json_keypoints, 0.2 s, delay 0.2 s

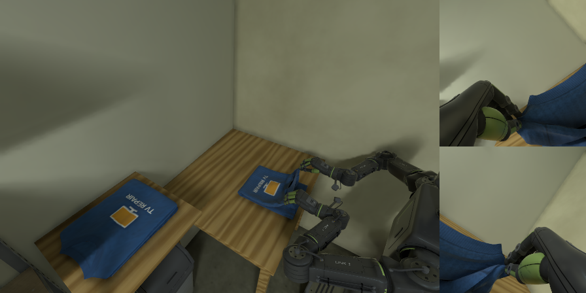R 533 -165 933, 75 5 -66, 65 3 76, 0, tips 14 42 125, 21 53 126, 4 52 126, -12 47 122, -28 49 110. L 490 73 932, 75 5 -66, -66 -4 -75, 0, tips 15 -39 125, 22 -53 126, 3 -50 127, -12 -47 121, -28 -49 110. Base. Camera 276 760 1745, 55 -58 -60, -74 -68 -2
{"right": {"points": [442.8, -171.1, 1011.9, 526.7, -165.7, 925.7, 539.8, -165.1, 940.8], "thumb": [14.2, 42.2, 125.0], "index": [20.7, 52.8, 126.3], "middle": [4.0, 51.8, 126.1], "ring": [-12.4, 47.3, 121.6], "little": [-27.6, 49.1, 109.5]}, "left": {"points": [399.9, 67.4, 1011.5, 483.5, 72.8, 924.9, 496.6, 73.6, 940.0], "thumb": [14.8, -39.0, 124.9], "index": [22.2, -52.9, 126.3], "middle": [2.5, -50.2, 126.8], "ring": [-12.5, -46.8, 121.5], "little": [-27.5, -49.3, 109.6]}, "base": [0.0, 0.0, 0.000]}

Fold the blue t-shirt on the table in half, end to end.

{"right": {"points": [408.3, -177.9, 955.4, 508.3, -171.2, 888.8, 518.0, -170.6, 906.3], "thumb": [18.7, 74.0, 109.5], "index": [19.3, 33.4, 118.0], "middle": [4.6, 42.4, 121.6], "ring": [-12.4, 47.8, 121.9], "little": [-27.5, 49.1, 109.5]}, "left": {"points": [367.3, 61.2, 955.6, 467.0, 67.9, 888.3, 476.7, 68.5, 905.8], "thumb": [19.3, -71.5, 108.8], "index": [19.2, -34.0, 117.7], "middle": [4.8, -37.7, 120.1], "ring": [-12.5, -47.6, 121.5]}}
